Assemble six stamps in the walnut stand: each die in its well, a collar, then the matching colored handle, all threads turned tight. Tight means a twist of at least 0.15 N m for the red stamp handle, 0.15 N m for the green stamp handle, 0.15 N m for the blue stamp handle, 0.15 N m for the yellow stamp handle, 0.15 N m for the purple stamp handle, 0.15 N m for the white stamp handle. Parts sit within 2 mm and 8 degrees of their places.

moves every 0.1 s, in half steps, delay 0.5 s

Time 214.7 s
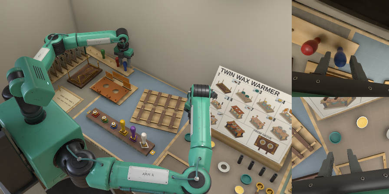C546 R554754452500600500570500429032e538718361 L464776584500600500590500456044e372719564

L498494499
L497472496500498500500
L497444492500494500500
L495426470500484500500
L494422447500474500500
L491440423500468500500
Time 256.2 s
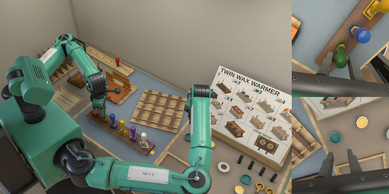C546 R554754452500600500570500429032e538717361 L441767482500600501514501401035e389716559

L497498501498392499500
L498500499500392500500e500486500
L498500499500392500500
L498498499498392499500
L496498500498390499500
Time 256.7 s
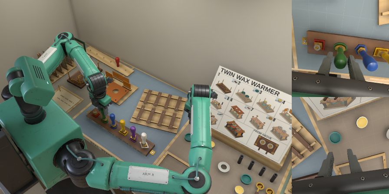C546 R554754452500600500570500429032e538718361 L440767482500600501588500453035e389713559

L496498500500392500500
L498498499500392500500e497484501
L498498499498392499500
L497498501500390500500
L497500501500390500500
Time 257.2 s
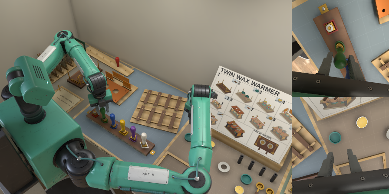C546 R554754452500600500570500429032e538717361 L441767482500600500585500552035e388710559

L498500499498392499500
L498498499498392499500e496486500
L497498501500392500500
L496498500500392500500
L496498498500392500500
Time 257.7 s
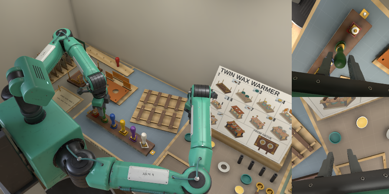C546 R554754452500600500570500429032e538717361 L441767482500600500488500599035e388707558

L498498499500392500500e501488498
L497500501498396499500
L497500501498414499500e496488498
L497498501499438502500
L498498499500468500500
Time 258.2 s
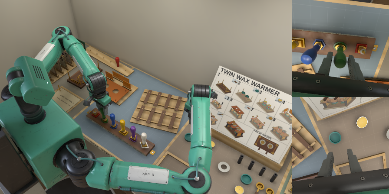C546 R554754452500600500570500429032e538717361 L440767482500600500408500540035e388704558

L498498499500490500500
hold
hold
L496500500500526500480
L496500500501554498500
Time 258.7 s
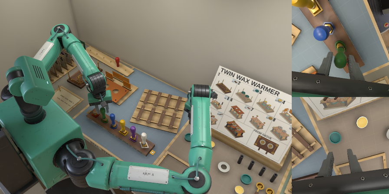C546 R554754452500600500570500429032e538717361 L441767482500600500404500473035e387700557

L497498501501580498500
L499498502500600500500
L497500501500606500500e498512504
L497500501501608498500
L498498499503610499500
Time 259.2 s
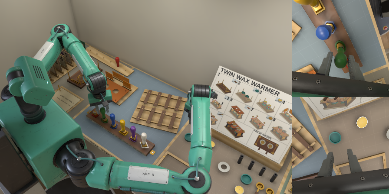C546 R554754452500600500570500429032e538717361 L440767482500600500401500485026e387702558

L498498499503608499500
L497500501501608498500
L497500501500608500500e499510502
L497498501500608500500
L497498501501608498500
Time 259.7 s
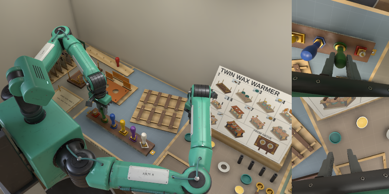C546 R554754452500600500570500429032e538717361 L441767482500600499431500572025e388705558

L497500501501608498500
L497500501503608499500
L497500501503608499500e503506499
L497500501502608501500
L497500501502608501500
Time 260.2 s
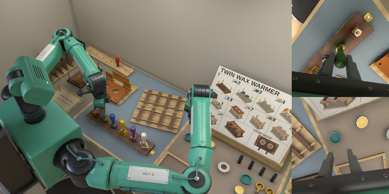C546 R554754452500600500570500429032e538717361 L441767482500600500537501593025e388709559

L497500501501608498500
L496498503501608498500e497510501
L497500501503610499500
L497500501503610499500
L497500501502608501500e499504502
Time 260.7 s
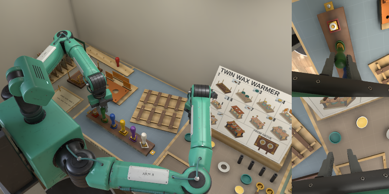C546 R554754452500600500570500429032e538717361 L441767482499600500596500526025e389712559

L497500501502606501500
L497500501502606501500
L497500501503608499500
L497500501501610498500
L497500501502610501500e498504504
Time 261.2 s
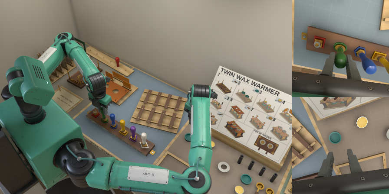C546 R554754452500600500570500429032e538718361 L441767482500600500564500423025e388714559

L497500501502604501500
L497500501503584499500
L497498501503562499510
L497498501501534498500
L497498501500508500500
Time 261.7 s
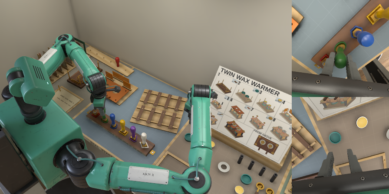C546 R554754452500600500570500429032e538718361 L441767482500600499466499406025e389717559

L497500501500478500500
L497500501500448500500
L496498500500420500500
L496498498500402500500e500488500
L498498499500394500500
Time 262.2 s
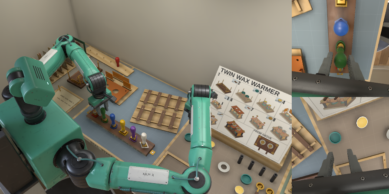C546 R554754452500600500570500429032e538718361 L441767482500600499426500432035e389718559

L498498499500392500500
L497500501498390499500
L497500501498390499500e495490502
L497498501499392502500
L498498499500392500500
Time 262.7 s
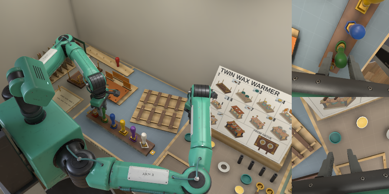C546 R554754452500600500570500429032e538717361 L441767482500600500484500401035e389716559

L496498498498392499500
L496498500498392499500
L497498501500390500500e496486503
L498500499500390500500
L498498499500390500500
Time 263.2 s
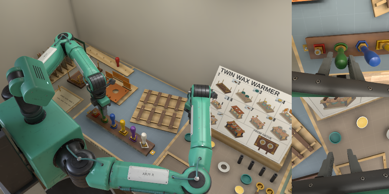C546 R554754452500600500570500429032e538718361 L441767482500600500577501436035e389714559

L496498500498392499500
L496498500498392499500
L498500499500392500500e500490500
L498498499500390500500
L498498499500390500500
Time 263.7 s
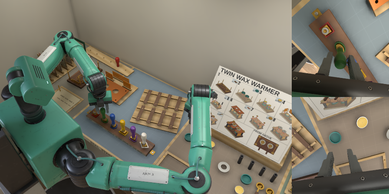C546 R554754452500600500570500429032e538717361 L441767482500600501594500534035e389711559

L497500501498392499500e496490498
L497500501498394499500
L497498501500392500500
L498498499500392500500e502486496
L498498499500392500500
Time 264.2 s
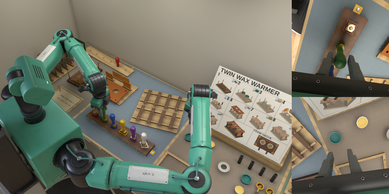C546 R554754452500600500570500429032e538717361 L441767482499600500507500600035e388708558

L496498500500392500500
L496498500498392499500
L498498499498396499500e496486500
L498498499500414500500
L498498499500440500500
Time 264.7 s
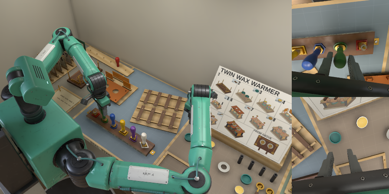C546 R554754452500600500570500429032e538717361 L441767482500600500425500566035e388705558

L497500501500466500500
hold
hold
hold
L498498499500526500480
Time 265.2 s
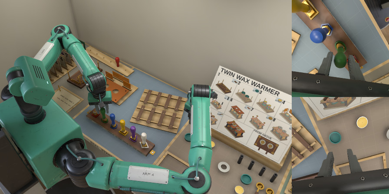C546 R554754452500600500570500429032e538717361 L441767482500600500403500476035e388701558

L498498499500554500500
L496498498500580500500
L496498500500600500500e498512504
L496498500500606500500
L496500500500608500500
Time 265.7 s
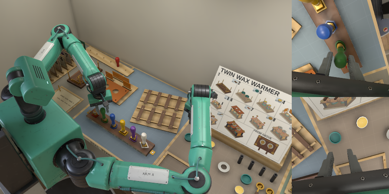C546 R554754452500600500570500429032e538717361 L441767482500600500404500474035e388702558

L496500500500608500500
L497498501500610500500e499510502
L497498501503610499500
L497498501503608499500
L497500501503608499500
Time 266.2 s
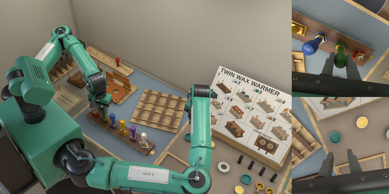C546 R554754452500600500570500429032e538717361 L441767482500600500417500556025e388705558

L497500501502608501500
L497500501502608501500e501508503
L496500503501610498500
L496500503501610498500
L497500501503608499500
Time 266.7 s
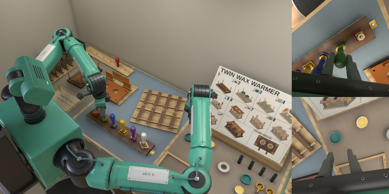C546 R554754452500600500570500429032e538717361 L441767482500600500506500600025e388709559

L497500501503608499500e503504499
L499500502502608501500
L499500502503608499500
L497500501501608498500
L497500501501608498500
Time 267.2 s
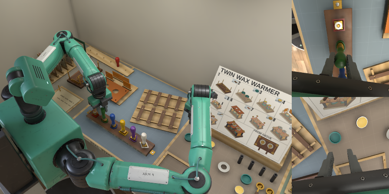C546 R554754452500600500570500429032e538717361 L440767482500600499589500545025e388712559

L497500501501608498500e501508498
L497500501503608499500
L497500501503608499500
L497500501502608501500
L497500501502608501500e499502502
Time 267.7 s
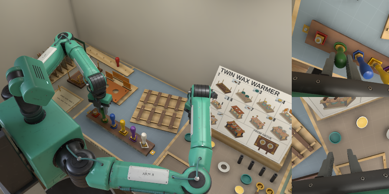C546 R554754452500600500570500429032e538717361 L440767482500600500578500438025e388715559

L497500501501610498500
L497500501501606498500
L497500501503586499500
L497500501502562501510
L497500501502532501500
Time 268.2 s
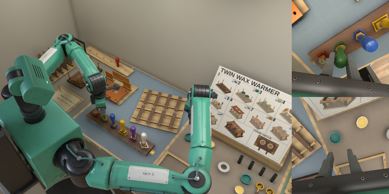C546 R554754452500600500570500429032e538717361 L441768482500600500497500400025e389716559

hold
L497498501501478498500
L498498499500448500500
L498498499500422500500
L497498501500402500500e497486501
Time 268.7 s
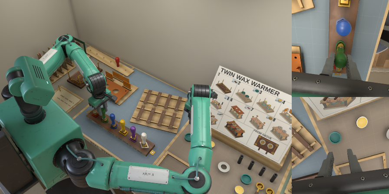C546 R554754452500600500570500429032e538717361 L441768482500600499427499432035e389718559

L496498500498394499500
L496498498498392499500
L498500499500392500500
L497498501500392500500
L497498501498392499500e495490502
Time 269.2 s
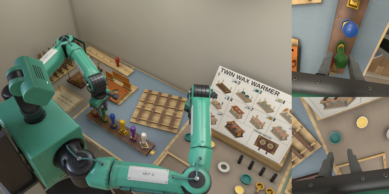C546 R554754452500600500570500429032e538717361 L441768482500600500463500407035e389716559

L497498501498392499500
L497498501500392500500
L498500499500392500500
L498500499498392499500e498494499
L498498499498392499500
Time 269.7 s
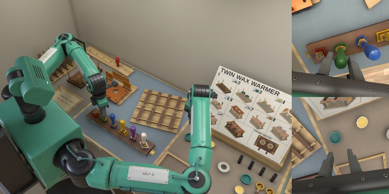C546 R554754452500600500570500429032e538717361 L441768482500600500561500420035e389714559

L496498500500392500500
L496498500500392500500e497490501
L498498499498394499500
L498498499498392499500
L496500500500392500500e497490501
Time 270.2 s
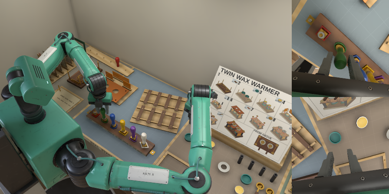C546 R554754452500600500570500429032e538717361 L441768482500600500599500512035e388712559

L496500500500392500500
L498498499500392500500
L498498499498392499500e499490497
L498498499498392499500
L497498501500396500500
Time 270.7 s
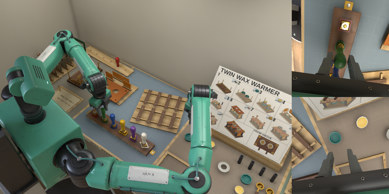C546 R554754452500600500570500429032e538717361 L441768482500600500541500591035e388709559

L497498501500416500500
L498498499500440500500e497488501
L497500501500468500500
hold
hold
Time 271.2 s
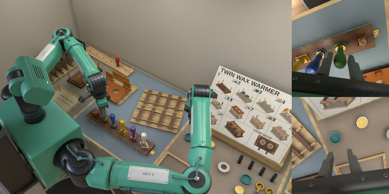C546 R554754452500600500570500429032e538717361 L441768482500600500443500582035e388706558

L496498498500500500500
hold
hold
L497498501500524500480
L497498501500552500500
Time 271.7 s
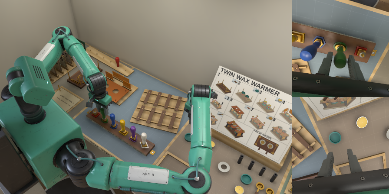C546 R554754452500600500570500429032e538717361 L441768482500600500416500555035e388705558

L497500501500578500500
L497500501500596500500
L497500501501602498500
L497500501501604498500e500508500
L497500501500604500500
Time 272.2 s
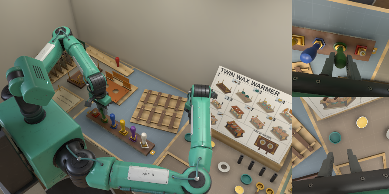C546 R554754452500600500570500429032e538717361 L440768482500600500428500569025e388706558

L497500501500604500500
L497500501501604498500
L496500500503604499500
L497500501503604499500e503506499
L497500501502604501500
